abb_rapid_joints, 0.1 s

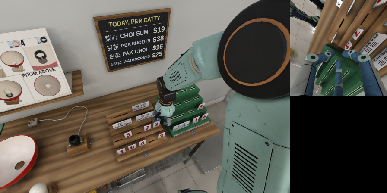R joints -6 16 122 -3 36 -3, 383 38 951, -1 -2 -100, 98 21 -2, 23, tips 0 -20 147, 17 10 146, -17 10 147. Torso joints 285. Base. Head -10 48. Camera 49 196 1535, 66 -12 -74, -18 -98 0
MoveAbsJ [-6.3,15.7,121.7,-3.4,36.5,-3.1], vmax, fine, tool0;
g_MoveTo 23.4;
Set_thumb [0.0,-19.7,146.6];
Set_index [17.2,10.1,146.3];
Set_middle [-16.9,9.9,146.7];
Set_torso [285.4];
Set_base [0.0,0.0,0.0];
Set_head [-10.4,48.1];

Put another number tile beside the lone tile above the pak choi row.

MoveAbsJ [-13.7,15.9,123.1,-4.0,35.1,4.9], vmax, fine, tool0;
g_MoveTo 23.8;
Set_index [17.2,10.0,145.9];
Set_middle [-16.7,9.7,146.0];
Set_head [-10.4,48.3];
